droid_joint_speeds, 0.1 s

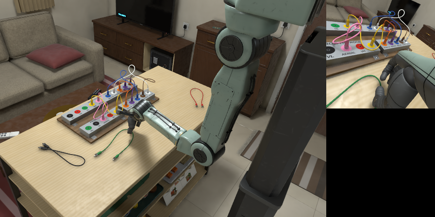R joints 7 -3 97 -22 -63 57, 561 -107 47, 17 13 -98, 57 -83 -1, 7, tips 22 37 129, 24 75 131, 8 52 90, -14 48 80. Torso joints 773. Base. Camera -118 680 931, 43 -69 -58, -81 -58 9

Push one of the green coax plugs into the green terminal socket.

[0.22, -0.21, 0.24, 0.82, 0.28, -0.92, 0.94, 0.000, 0.000, 0.000, 0.000, 0.000, 0.000, 0.000, 0.000, 0.000, 0.000, 0.000, 0.000, 0.000, 0.000, 0.000, 0.00]
